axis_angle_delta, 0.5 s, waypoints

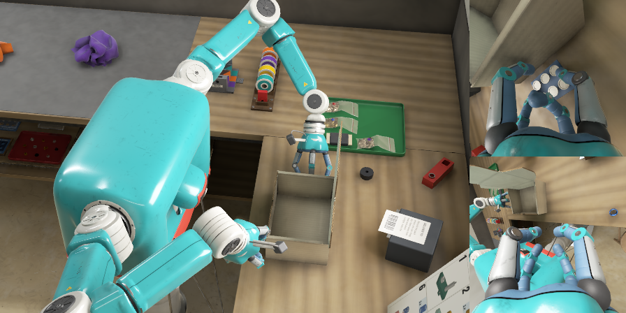R 336 -206 314, 13 57 -81, -67 -55 -49, 30, tips 0 -22 123, 22 0 123, 0 21 123, -22 0 123. L 373 299 20, 11 -67 -73, -99 -17 0, 46, tips 0 26 126, 35 0 123, 0 -33 126, 17 0 79. Base. Camera 570 -1098 1454, -21 69 -69, 96 27 -1

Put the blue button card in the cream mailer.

right position: 0.1 0.0 0.0; gripper: 2.9; thumb: 0.0 0.0 0.0; index: 0.1 0.0 0.0; middle: 0.0 0.0 0.0; ring: -0.1 0.0 0.0
left position: -0.1 1.0 6.8; rotation: 0.37 0.92 0.10 0.1; gripper: 3.1; thumb: 0.0 -0.7 -0.2; index: 0.0 0.0 0.0; middle: 0.0 1.1 0.0; ring: 0.0 0.0 0.1
base: 0.0 0.0 0.0
